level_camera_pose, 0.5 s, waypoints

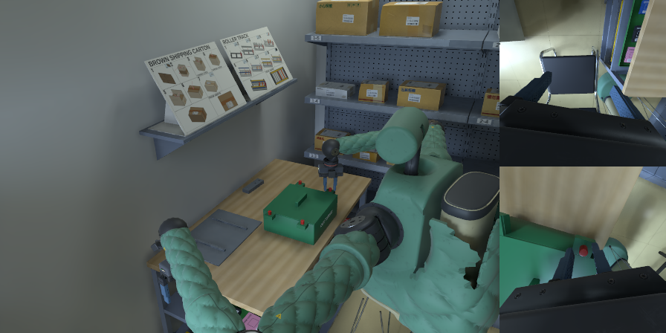R 336 974 1700, 0 100 0, 100 0 -3, 34. L -254 880 955, 0 100 0, 69 0 72, 110. Base. Camera 1103, -2 44 90, 100 5 0
R584743675500600500600500497034 L437720489500600500569500572110 B500500500

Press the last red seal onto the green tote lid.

R584738675500600500600500497034
